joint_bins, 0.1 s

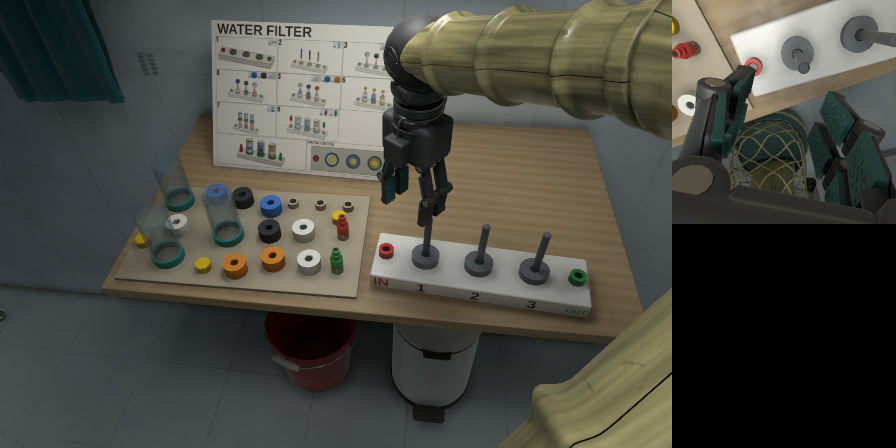R joints 139 34 39 105 -54 -67 71, 717 -194 188, -1 -1 -100, -43 -90 1, 58. Torso joints 583. Base. Camera 159 -322 722, 63 29 -72, 36 -93 -6

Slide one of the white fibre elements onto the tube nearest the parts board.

127 121 129 130 131 134 144 132 128 128 128 128
